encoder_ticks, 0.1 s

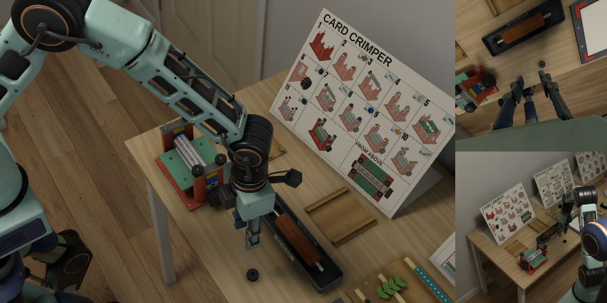R joints 33 34 -8 102 7 45 -34, 417 -312 127, 1 0 -100, -19 -98 0, 41. Torso joints 376. Base. Camera 63 -766 1104, 35 51 -78, 83 -56 1
2419,2430,1953,3210,2128,2556,1666,41,376,0,0,2048

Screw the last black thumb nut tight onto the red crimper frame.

2476,2492,1979,3184,2118,2512,1550,41,376,0,0,2048
